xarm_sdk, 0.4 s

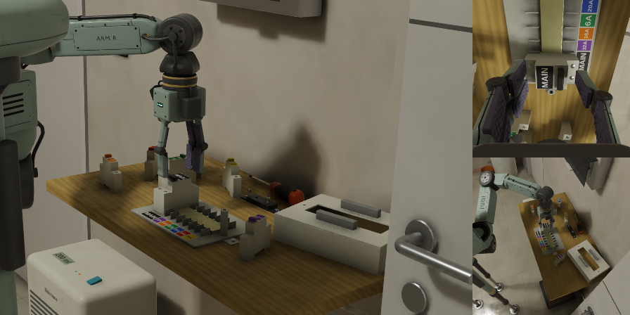R 594 -86 98, 0 0 -100, -94 35 0, 59. Base. Camera -564 -897 543, 82 49 -29, 52 -85 3
arm.set_servo_cartesian([593.6, -86.1, 98.0, -179.8, 0.0, -110.6])
arm.set_gripper_position(419)
base.move(0.0, 0.0, 0.0)

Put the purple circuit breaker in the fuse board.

arm.set_servo_cartesian([567.4, -163.5, 115.8, -179.7, 0.0, -103.2])
base.move(-0.1, 0.1, 0.0)
